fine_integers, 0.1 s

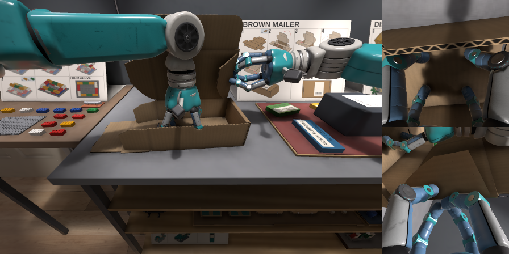R 543 -111 144, 18 97 -18, 71 0 70, 20, tips 0 -21 123, 2 0 115, 0 12 120, -12 0 120. L 465 20 15, 1 1 -100, -69 72 0, 68, tips 0 41 123, 35 0 122, 0 -41 123, -44 0 124. Base. Head 0 36. Camera 163 -1 241, 81 0 -58, 0 -100 0
54337,-11140,14448,-9977,-19189,-17180,2035,0,-2146,12324,165,0,11458,0,1229,11961,-1198,0,11967,46536,1991,1497,-11632,29021,15,6829,0,4067,12335,3539,0,12240,0,-4102,12300,-4438,0,12361,0,0,0,12,6200

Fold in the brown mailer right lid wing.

54280,-10943,14210,-9834,-19208,-17102,3604,0,-2944,12324,2766,0,12308,0,2782,12320,-2856,0,12324,46044,1838,-229,-11594,29203,21,6514,0,3615,12320,6194,0,12284,0,-4224,12378,-3170,0,12308,22,-1,-1,22,6189
